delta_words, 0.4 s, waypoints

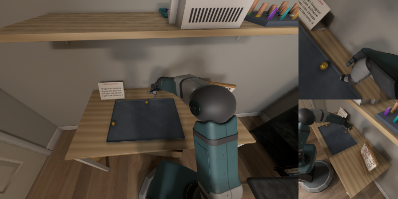R 37 581 565, 0 100 0, -25 0 97, 21, tips 15 22 124, 15 72 126, 6 43 74. Base. Head 26 49. Camera 1437, 0 75 66, 100 0 0

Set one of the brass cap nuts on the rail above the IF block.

R left 57 down 35 near 17 ccw 5 open 2t500498500i500501500m500500500 B500500500
